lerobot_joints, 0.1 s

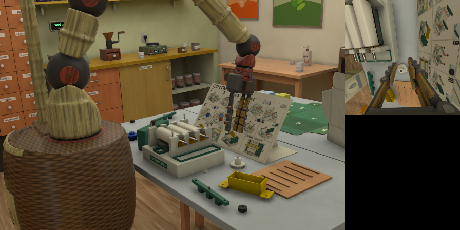R joints 11 21 33 83 -5 57 80, 551 -124 836, -26 -3 -97, 96 3 -26, 33. Torso joints 147. Base. Camera -219 -1152 1254, 44 85 -28, 88 -47 -6
{"j1.pos": 11.2, "j2.pos": 21.4, "j3.pos": 32.9, "j4.pos": 83.0, "j5.pos": -5.3, "j6.pos": 57.1, "j7.pos": 80.2, "grip.pos": 25, "t1.pos": 146.7, "forward.pos": 0.0, "left.pos": 0.0, "turn_left.pos": 0.0}

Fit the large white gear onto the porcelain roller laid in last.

{"j1.pos": 16.9, "j2.pos": 16.4, "j3.pos": 37.0, "j4.pos": 88.7, "j5.pos": -3.7, "j6.pos": 44.1, "j7.pos": 75.0, "grip.pos": 25, "t1.pos": 146.7, "forward.pos": 0.1, "left.pos": 0.0, "turn_left.pos": 0.0}
